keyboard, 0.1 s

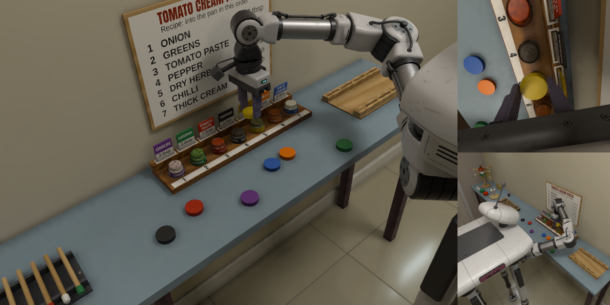R 12 566 865, 0 100 0, -61 0 79, 42. Base. Camera 1379, -5 63 77, 100 8 0

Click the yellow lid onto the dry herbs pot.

> d4 f3 w3 x10
